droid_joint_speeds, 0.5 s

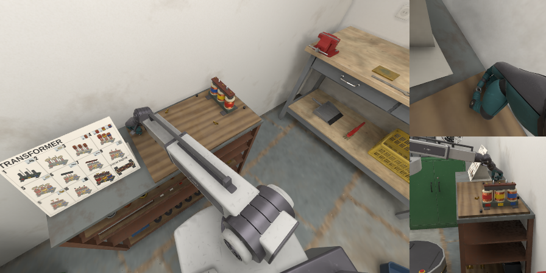R joints -23 77 181 19 -43 -32, 711 340 15, 0 0 -100, 71 70 0, 0, tips 17 34 104, 19 59 104, 7 32 78, -8 29 71, -16 30 61. Torso joints 689. Base. Camera 22 149 837, 54 -18 -82, -32 -95 0

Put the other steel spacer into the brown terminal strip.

[-0.01, 0.16, -0.034, -0.35, -0.06, 0.58, 1.00, 0.000, 0.000, 0.000, 0.000, 0.000, 0.000, 0.000, -0.001, -0.010, 0.001, -0.001, -0.010, 0.000, 0.002, -0.005, 0.000, 0.000, 0.000, 0.000]
